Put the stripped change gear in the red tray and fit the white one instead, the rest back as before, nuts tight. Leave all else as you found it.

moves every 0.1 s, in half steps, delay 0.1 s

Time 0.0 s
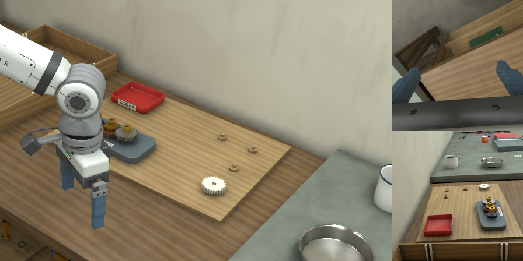C533 R464692476500600499445501584110e377601476

hold
B500500505
B500500517
B500500536
R500500503 B500500556
B500500572
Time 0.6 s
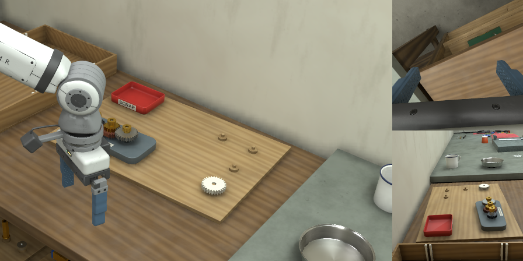C533 R464692479500600499443500582110e377601477

B500501585
R499500501 B500501593
B501502593
B501503588
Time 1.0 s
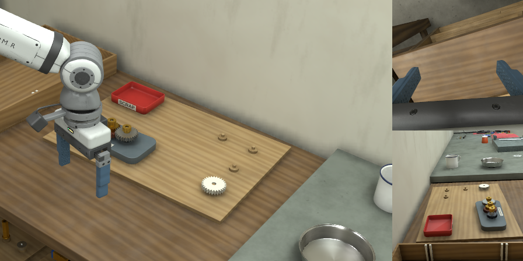C533 R461692498500600499430500572110e375601482

B500503576
B500504557
B501505536
R501500499 B505505521
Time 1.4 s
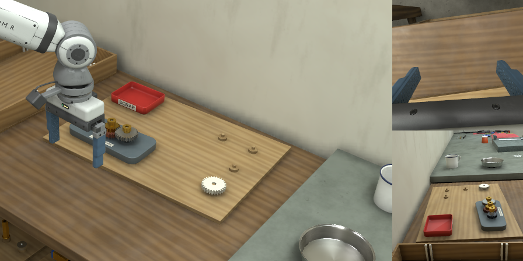C533 R455692517500600499420501560110e373601487

B516505511
R503500500 B527505503
B535503493
B538502489
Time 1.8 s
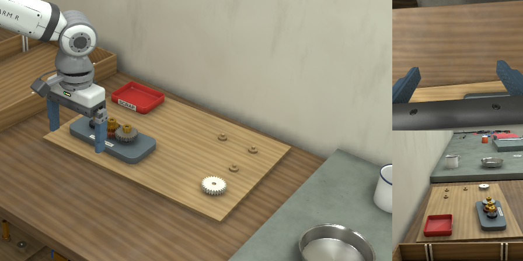C533 R455692529501600499416501555110e375601495

R500500500 B536502488
B530502489
B520501489
B509501489
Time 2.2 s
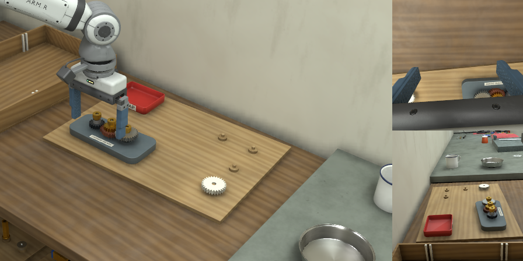C533 R464693542500600499416501555110e384601507

hold
hold
hold
hold
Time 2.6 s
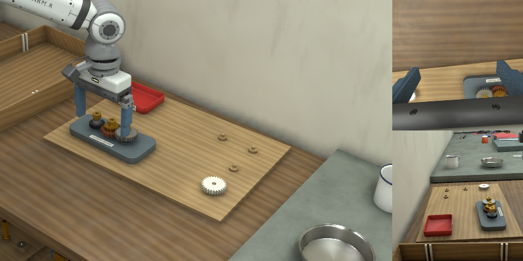C533 R466692542500600499417501556110e385601509

hold
R499500499500502500460 B500500500
R500500500500506500460
R501500504500516500460
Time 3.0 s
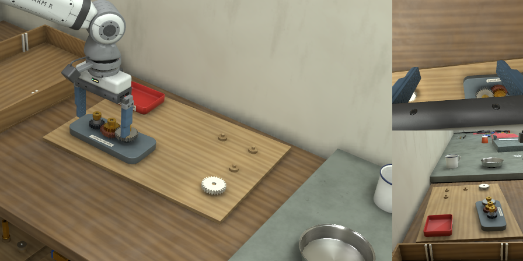C533 R466692542500600499417501556110e385601509

R503498509500542500460
R504500516500568500460
R507500527500584500460
R509500538500594500460
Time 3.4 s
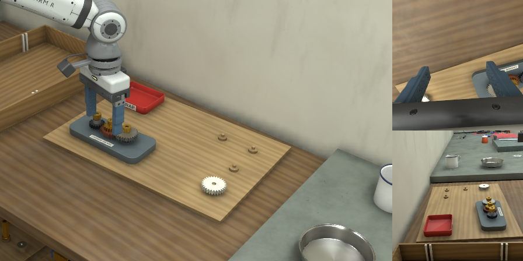C533 R466692544500600499438501578076e386601510

R515500550500598500465
R516500560500598500500
R520500570500598500500
R520502575500598500500
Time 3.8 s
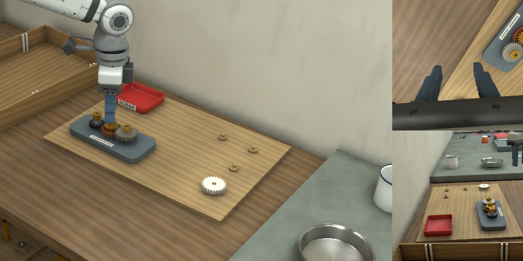C533 R470692556500600499514501599036e393604516

R521504577501598499500
R521508577501600499500
R519522571501600499500
R517540564500598500500
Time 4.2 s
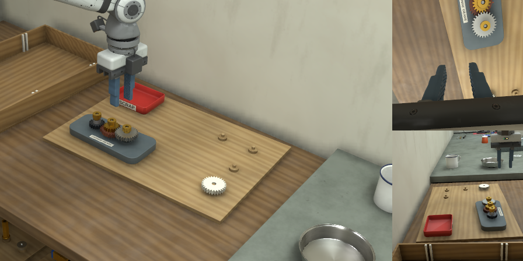C533 R473693571500600499571501571032e399607523

R515556553500598500500
R513564543501598499500
R509562530501590499500
R504554518501578499500
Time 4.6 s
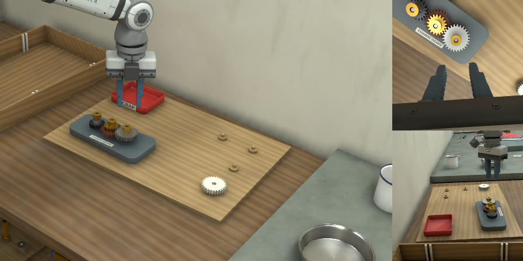C533 R477705583500600499600500505032e407613532

R501538510501554499500
R501520504500528500500
R500506500500510500500
hold
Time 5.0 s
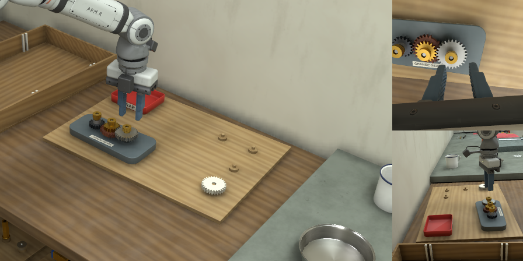C533 R478713586500600499593500464032e410616535

hold
hold
R497500503
R493502507
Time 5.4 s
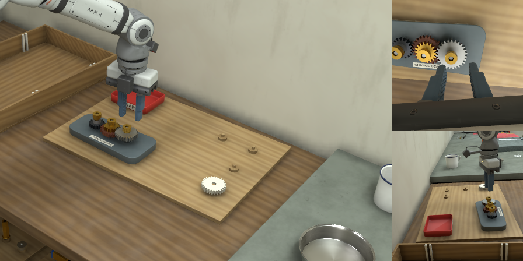C533 R478713586500600499593499463032e410616535

R490510510
R491518508
R494528506
R497534500
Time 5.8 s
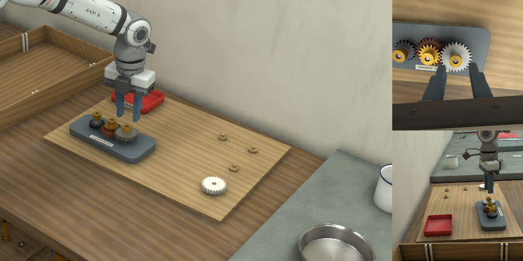C533 R476716588500600499593499463032e410617537

R499534499
R500528500
R500520500
R500512500
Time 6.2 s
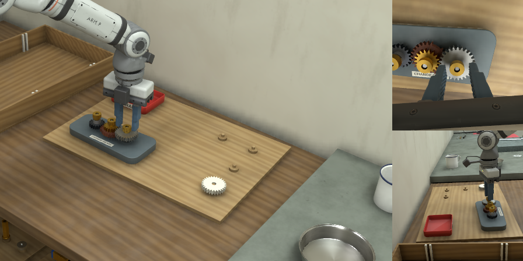C533 R476723588500600499593499463032e412619538

hold
hold
R500498500500502500478
hold
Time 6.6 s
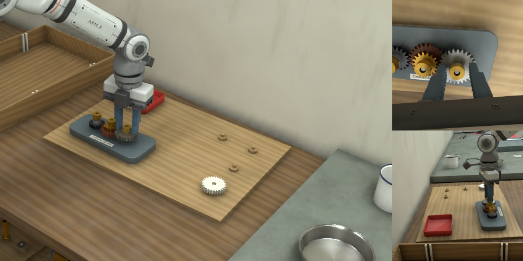C533 R476724588500600499593499463032e412619538

R500500500500500500500
hold
hold
hold
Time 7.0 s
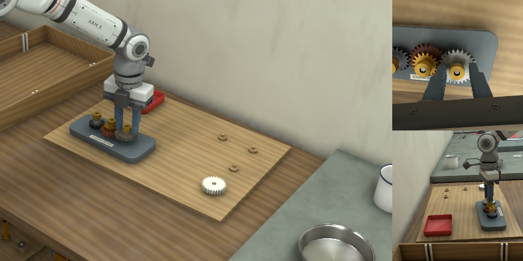C533 R476724588500600499593499463024e412619538

hold
hold
hold
hold
R501498499500464500500
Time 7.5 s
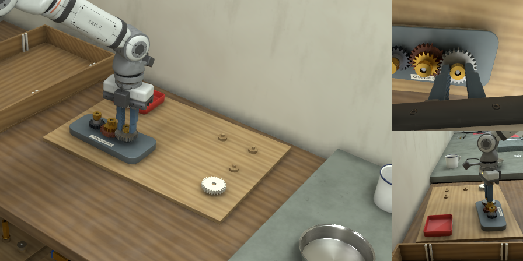C533 R475724588500600499593500463021e412619538

R501498499500426500500
R501498499500404500500
R501498499500392500500
R501498499500388500500
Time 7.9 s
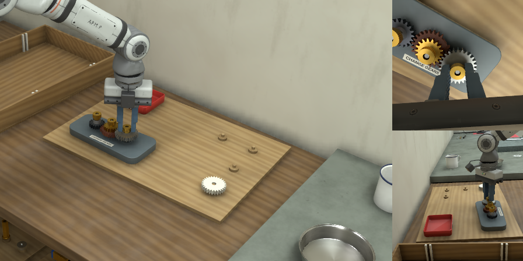C533 R475724588500600499599500516021e412619538

R501498499500388500500
R501498499500388500500
R501498499500388500500
R501498499500388500500
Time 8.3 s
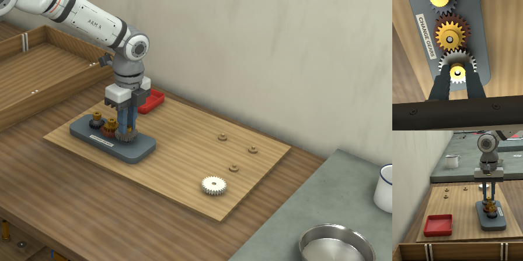C533 R475724588500600499555500584021e412619538

R501498499500388500500
R501498499500388500500
R501498499500386500500
R501498499500386500500
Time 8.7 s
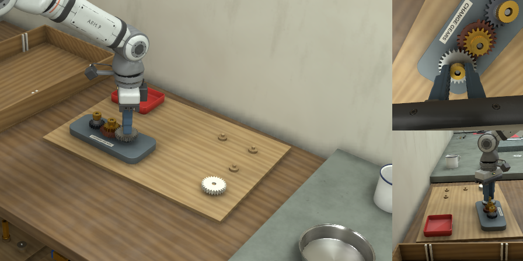C533 R475724588501600500475501597021e412619538

R501498499499388501500
R501498499499388501500
R501498499500388500500
R501498499500388500500
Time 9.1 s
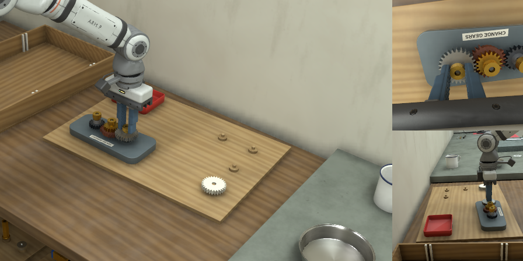C533 R475724588500600499411500546021e412619538

R501498499500388500500
R501498499500388500500
R501498499500388500500
R501498499500388500500
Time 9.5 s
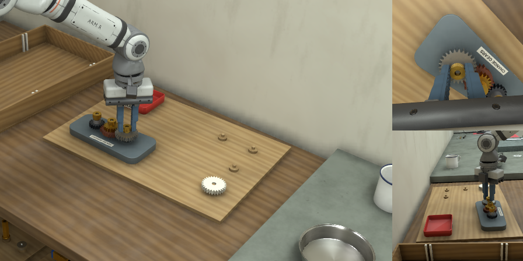C533 R475724588500600499406500466021e412619538

R501498499500388500500
R501498499500388500500
R501498499500390500500
R501498499500398500500
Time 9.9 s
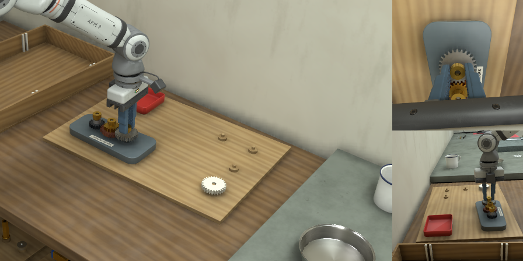C533 R475724588501600499461500408021e412619538

R501498499500412500510
R501498499500446500507
hold
hold
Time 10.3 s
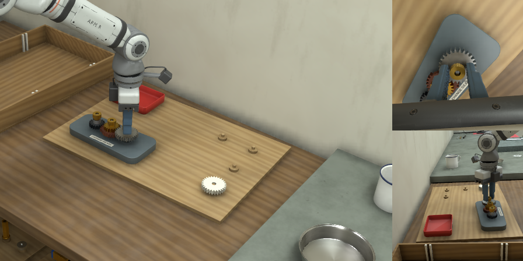C533 R476724588501600500512500401029e412619538

hold
hold
R500500500500534500500
R500500500500572500500
R500500500500594500500
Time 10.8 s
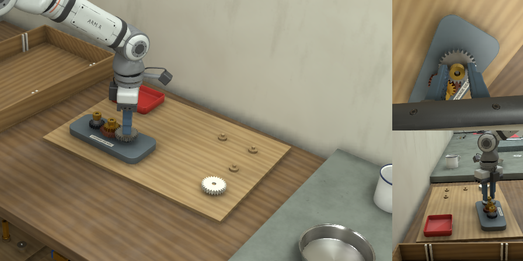C533 R476724588501600500494500400028e412619538

R499500499500604500500
R499500499500610500500
R500500500500610500500
R500500500500610500500
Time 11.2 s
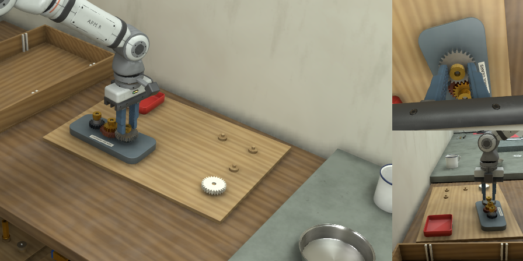C533 R476724588501600500426500433028e412619538

R500500500500612500500
R500498500500612500500
R500498500500610500500
R500500500500610500500
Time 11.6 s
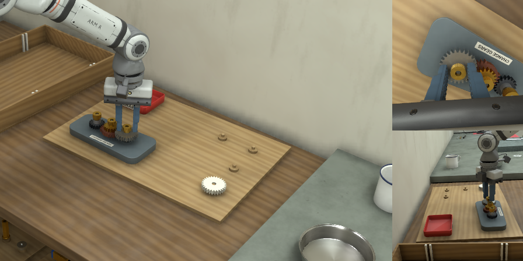C533 R476724588501600499401501510028e412619538

R500500500500610500500
R500500500500610500500
R499500499500612500500
R499500499500612500500
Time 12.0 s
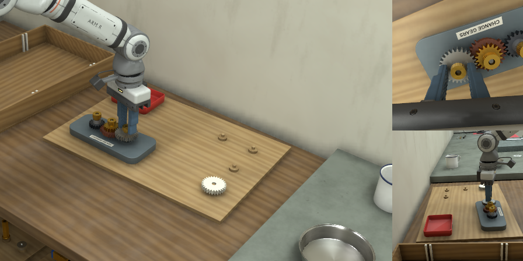C533 R476724588501600499440501580028e412619538

R500498500500610500500
R500498500500610500500
R500500500500610500500
R500500500500610500500
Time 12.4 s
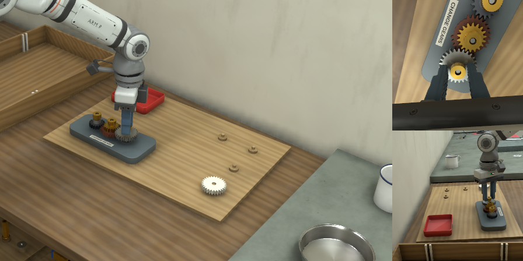C533 R476724588500600499519501598028e412619538

R500500500501612499500
R500500500501612499500
R500498500500610500500
R500500500500610500500
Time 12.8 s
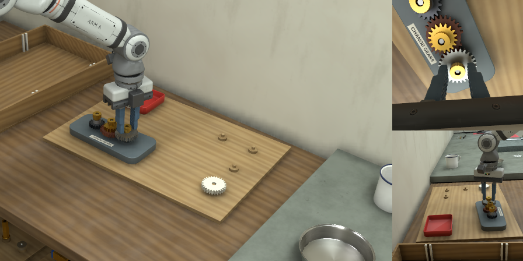C533 R476724588500600500585500552028e412619538

R500500500500610500500
R499498499500600500500
R500498500500584500500
R500500500500550500500
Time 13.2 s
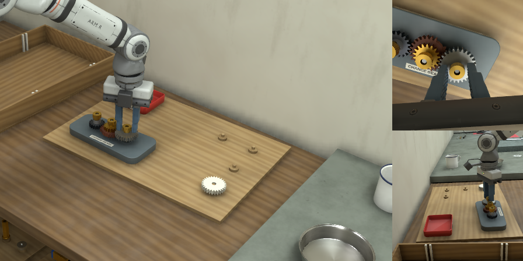C533 R476724588500600499598500478028e412619538

hold
hold
R500500500500500500483
hold
